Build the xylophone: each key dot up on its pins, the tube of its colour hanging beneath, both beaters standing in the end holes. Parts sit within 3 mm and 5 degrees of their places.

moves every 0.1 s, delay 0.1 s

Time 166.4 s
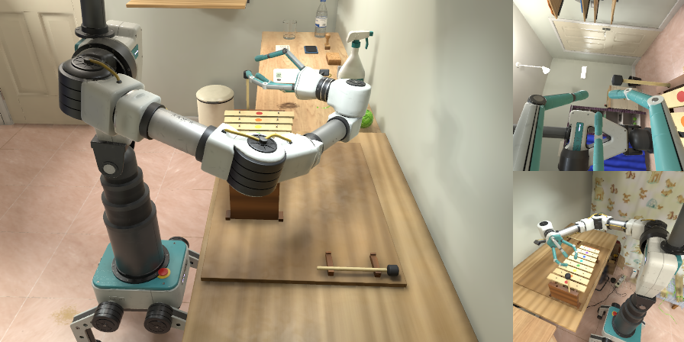C536 R501608519418498557475591467040t500473699i523513699m477513700e500611409

R519509464491509502500t500505499i493496498m508496498
R525512450484516504500t500502500i498499500m501499500e477486450
R529515440477522506500t500503500i497499500m503498499e469478439
R530517437473525507500t500499501i502501502m497501501e463474438
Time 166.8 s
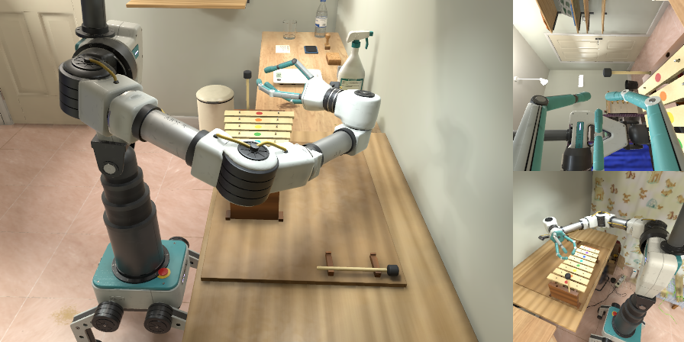C536 R510612504428505569465583457030t500478699i519511699m482510699e494607394

R530520439472527508500t500499501e461474443
R529521441471527508500
R529522443471527507500
R529523444471527507500
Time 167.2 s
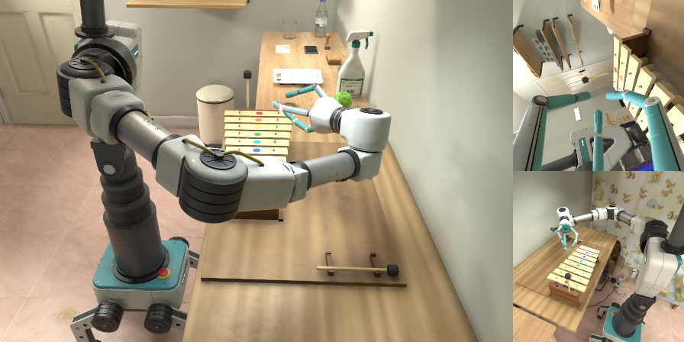C536 R522621484452526584443563447033t500477700i520511700m480511699e481598376

R529524444471527507500
R529524444471527507500e473475477
R530525444470528507500e477474482
R531525444470528508500e483475488
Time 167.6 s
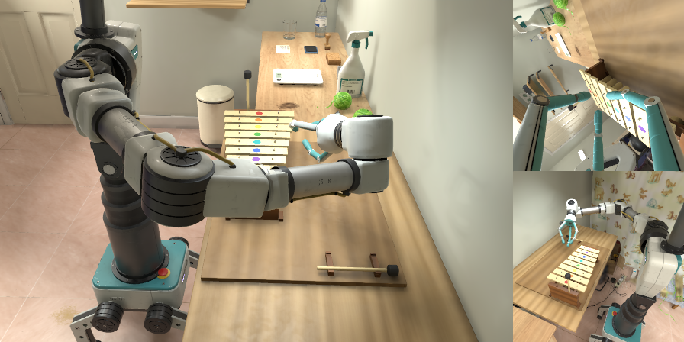C536 R534632465476552582421539452033t500477700i520511700m480511699e471590367

R532525443471528508500e489478493
R533525443471527507500
R533526443470527507500
R534525443470527507500
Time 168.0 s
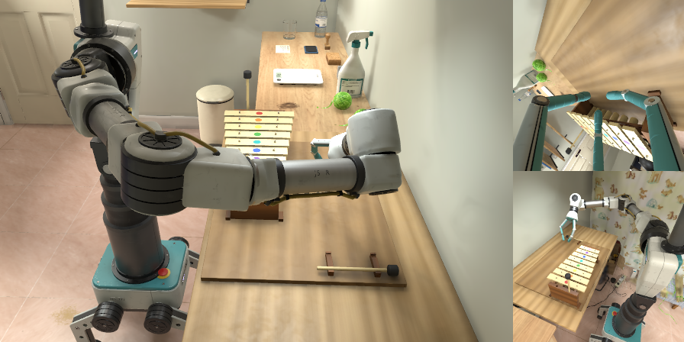C536 R547643444494576564406517471033t500477700i520511700m480511699e468582365

R535525443470528508500
R537524442470528507500
R538524442470527507500e526480524
R538523442470527507500
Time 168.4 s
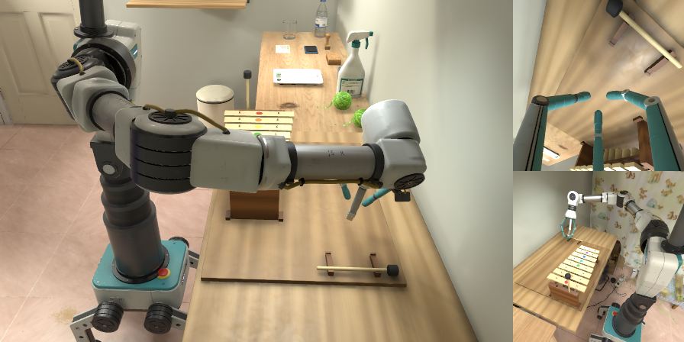C536 R561653422503594535400503500033t500477700i520511700m480511699e474576370

R536521445471526507500
R533518450474524506500
R525515462481517504500e531509530
R517513473488510502500
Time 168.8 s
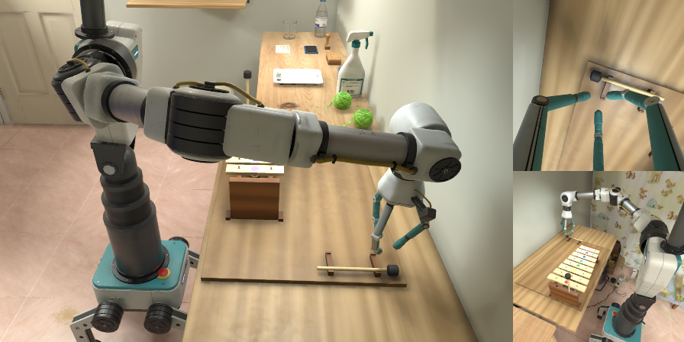C536 R573661402501600505404499528033t500477700i520511700m480511699e485573382

R508509485
hold
hold
hold
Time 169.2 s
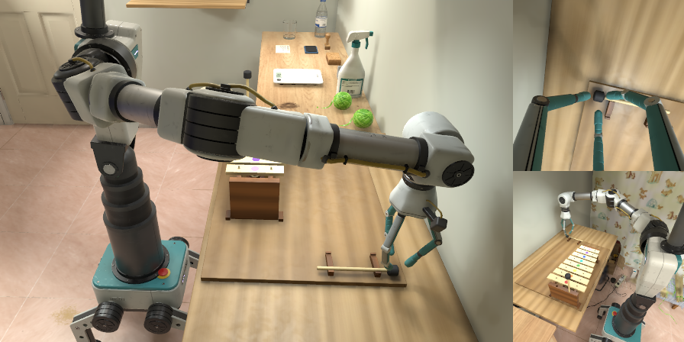C536 R575664397500600500405500531033t500477700i520511700m480511699e487575384

hold
hold
hold
R499497502
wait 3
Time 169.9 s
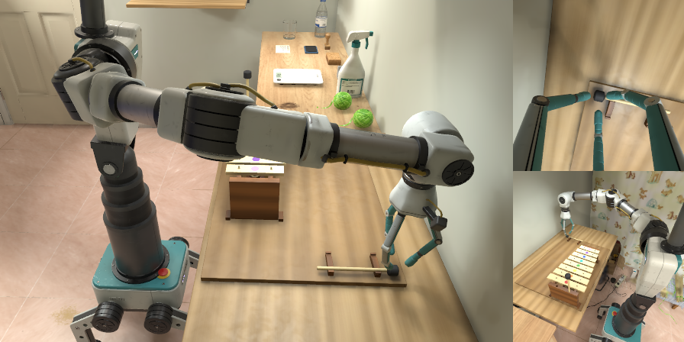C536 R576663398500600500405500531033t500477700i520511700m480511699e487575384

R498507501
R497515501
R497521501
R498520501500501500500
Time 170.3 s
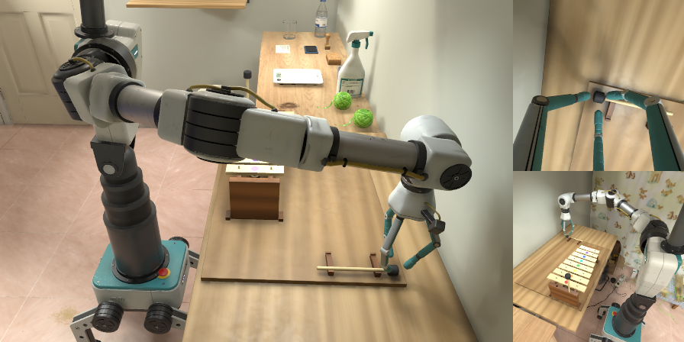C536 R575668398500600500405500531033t500477700i520511700m480511699e488577384

R498513501
R499506501
R499501501500500500500
hold
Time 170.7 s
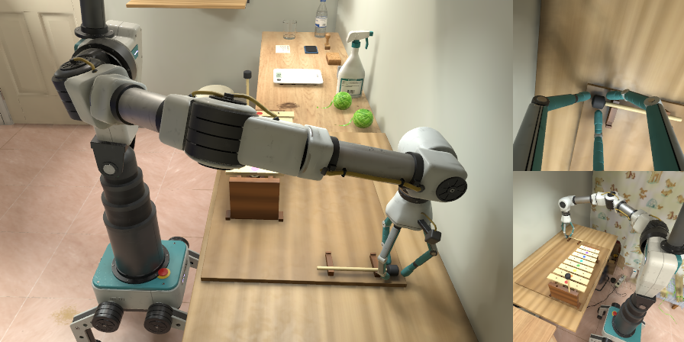C536 R575671398500600500405500532033t500477700i520511700m480511699e488579384

hold
Rt500504500i497498500m502499501
Rt500506500i495497500m504498501
Rt500506500i495497500m504498500
Rt500505500i495497500m506497500
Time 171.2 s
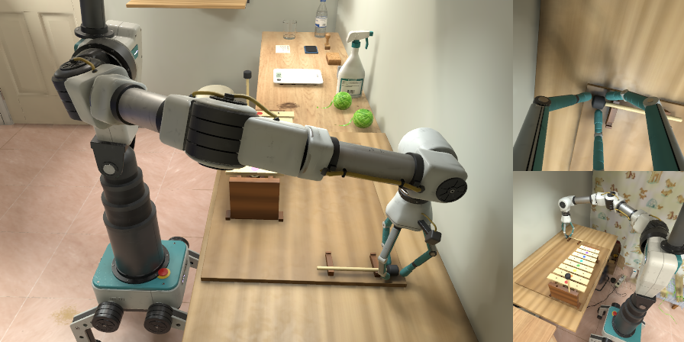C536 R575672398500600500405500532026t500481700i517510700m483510700e488579384

Rt500504498i495497498m505498498
Rt500507497i490494496m509495496
R499496501t500508497i489493495m509495496
R498489503501499500500t500507498
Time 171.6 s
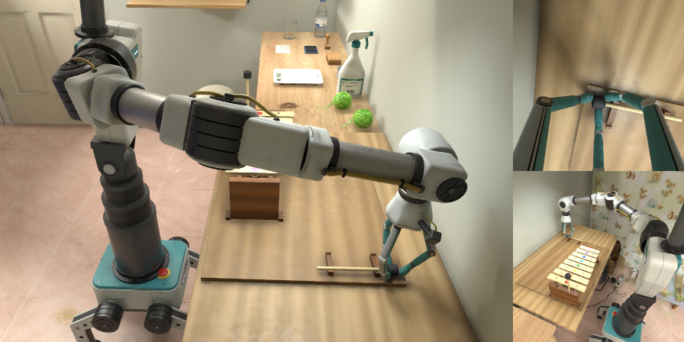C536 R575672398500600500405500532022t500483699i515509700m485508699e488579384

R498479506503497499500i491494496
R495468517509491496500
R492461529516484493500
R488457542522478491500
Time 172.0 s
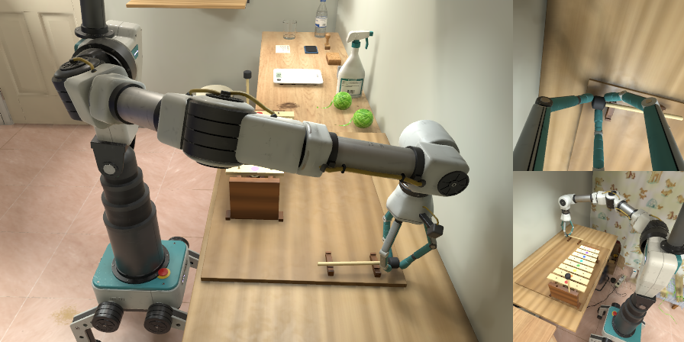C536 R575664401502600506403500526021t500483699i515509699m485509699e484577380

R486456552525475490500t500508498i489493496m509495497
R484456558526475489500t500509497i488492495m511494496
R483456561526475489500t500510497i486491495m512493496
R481457561525476489500e490510489
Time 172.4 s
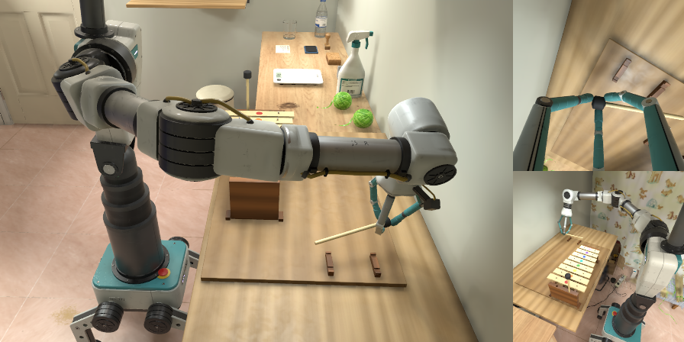C536 R571651418507594532400507502021t500483699i515509699m485509699e478578374

R480458562525476490500
R479460563525476490500
R478461562525476490500
R477461562524476490500
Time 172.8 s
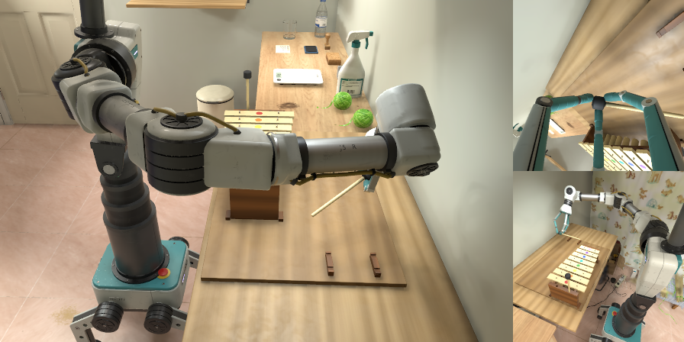C536 R564636441504580560405522477021t500484699i515509699m486509699e475581371

R475462563524476490500
R474464564524476491500e512518510
R473465564524477491500t500509497i488491495m510493496e515519513
R472467565524477491500t500510497i487491495m512493496e518520517
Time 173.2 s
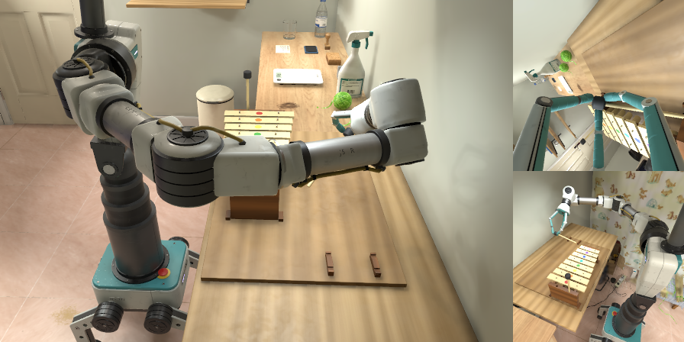C536 R554621466490558581420544459021t500484699i515509699m486509699e479588374

R471468565524477490500t500506498i491493497m507495498e521523521
R469470566525476490500e524525526
R468472566525476490500t500507498i490493496m508494497e526526531
R466475567525476491500e527527536
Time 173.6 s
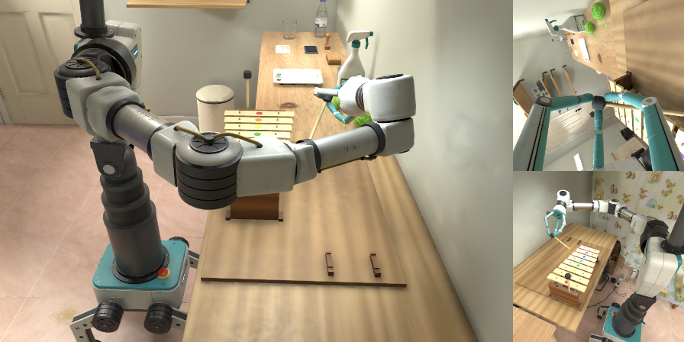C536 R544610486474538589436562455021t500483699i516508699m486509699e484593379

R464478568524477491500
R462483569524476490500i490494497m507495498
R461488569525476490500
R461495566525477490500
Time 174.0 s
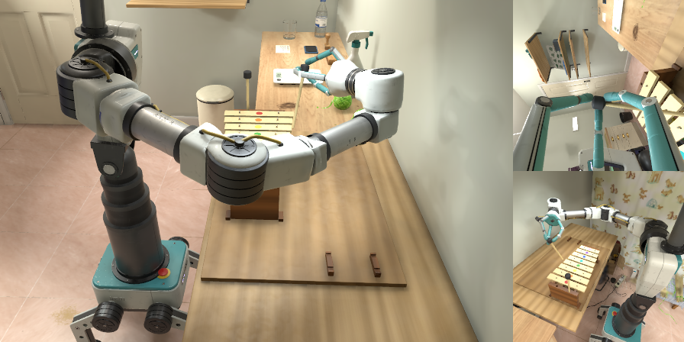C536 R529600511449514585459583461021t500483699i516508699m486509699e497605399

R462502561523479491500e521529560
R469508546516485494500e513522545
R478511530
R488509515
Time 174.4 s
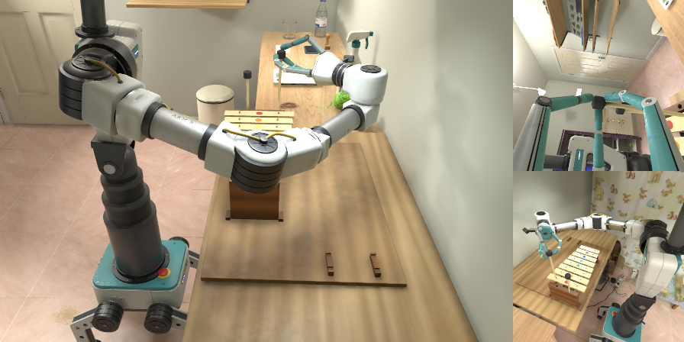C536 R516600530431500572475594475021t500483699i516508699m486509699e502613415

hold
hold
hold
hold
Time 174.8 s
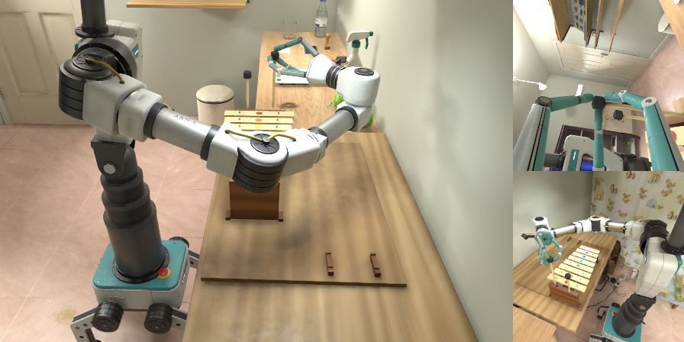C536 R514602532431500572475594476021t500483699i516508699m486509699e502614416

hold
hold
R499500501
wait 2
R498500501
R497501502499500499500
R497502503
R497502503498500499500
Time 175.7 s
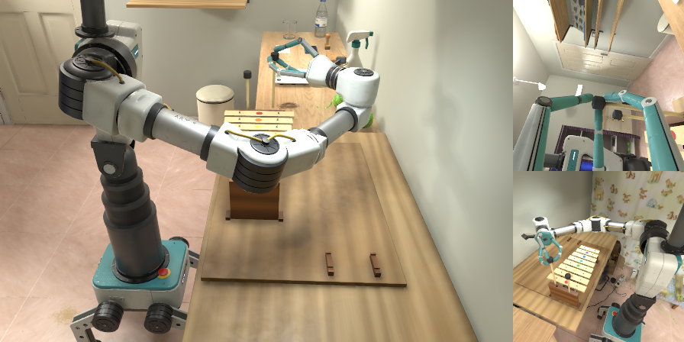C536 R514603532431500572476594476021t500483699i516508699m486509699e502614416

R496504503m506494497
R496505503499500499500
R496505502
hold
